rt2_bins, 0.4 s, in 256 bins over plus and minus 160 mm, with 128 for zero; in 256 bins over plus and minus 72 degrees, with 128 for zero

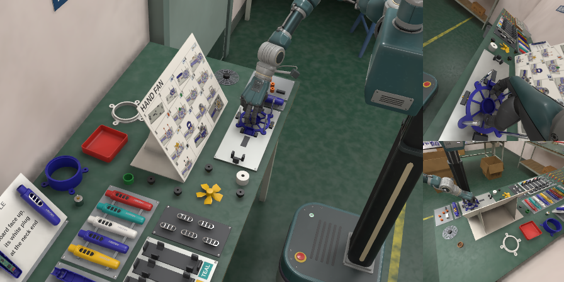R 422 -36 790, -1 -4 -100, 19 98 -4, 49, tips 15 17 124, 24 77 125, 6 85 126, -10 40 66, -21 39 60. Base. Camera 195 1232 1963, 20 -67 -72, -94 -34 5

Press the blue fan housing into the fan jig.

0 124 128 120 132 128 130 132 128 128 128 128 128 128 129 127 128 128 128 128 128 128 128 128 128 128
